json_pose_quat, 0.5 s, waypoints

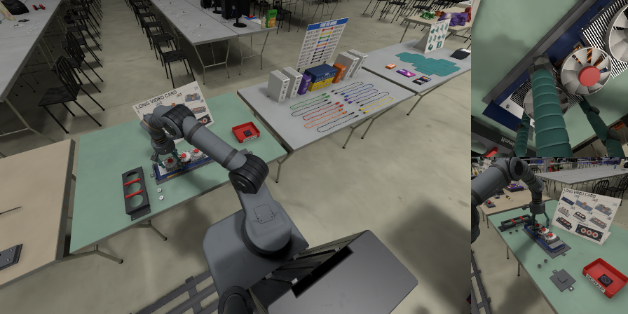R 631 213 38, -1 0 -100, 0 -100 0, 107. Base. Camera 5 135 799, 53 -28 -81, -46 -89 0
{"arm": {"position": [0.631, 0.213, 0.038], "rotation": [0.001, 1.000, -0.002, -0.005], "gripper": 0.107}, "base": [0.000, 0.000, 0.000]}

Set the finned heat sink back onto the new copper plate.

{"arm": {"position": [0.631, 0.213, 0.032], "rotation": [0.011, 1.000, 0.003, -0.007], "gripper": 0.090}}
